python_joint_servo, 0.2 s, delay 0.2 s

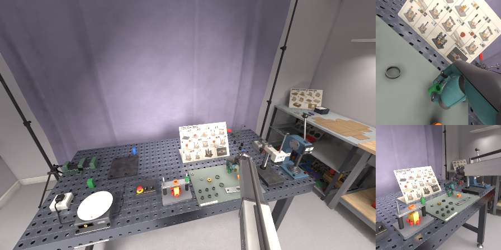R joints 23 81 279 24 -52 -43, 846 -254 891, -1 0 -100, 98 18 -1, 17, tips 15 31 121, 24 63 123, 6 64 123, -8 30 73, -17 31 64. Torso joints 712. Base. Camera 45 159 1720, 88 -11 -47, -12 -99 0
arm.servo_j([0.395, 1.412, 0.279, 0.426, -0.903, -0.750])
arm.gripper.move(0.017)
arm.move_thumb(0.015, 0.031, 0.121)
arm.move_index(0.024, 0.063, 0.123)
arm.move_middle(0.006, 0.064, 0.123)
arm.move_ring(-0.008, 0.030, 0.073)
arm.move_little(-0.017, 0.031, 0.064)
torso.move(0.712)
base.move(0.000, 0.000, 0.000)

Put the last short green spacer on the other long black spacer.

arm.servo_j([0.395, 1.415, 0.279, 0.424, -0.906, -0.748])
arm.gripper.move(0.002)
arm.move_thumb(0.016, 0.042, 0.118)
arm.move_index(0.023, 0.057, 0.122)
arm.move_middle(0.006, 0.058, 0.121)
arm.move_ring(-0.008, 0.028, 0.067)
arm.move_little(-0.016, 0.030, 0.059)
